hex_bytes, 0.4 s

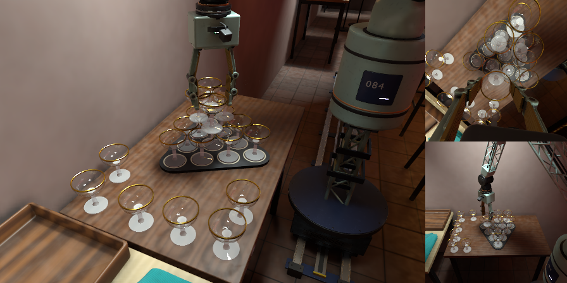R -1 392 788, -1 100 -1, 96 2 28, 87. Base. Camera 647, 0 57 82, 100 0 0

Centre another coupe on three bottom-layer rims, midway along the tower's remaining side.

8EA8B18518008008008ED800800800
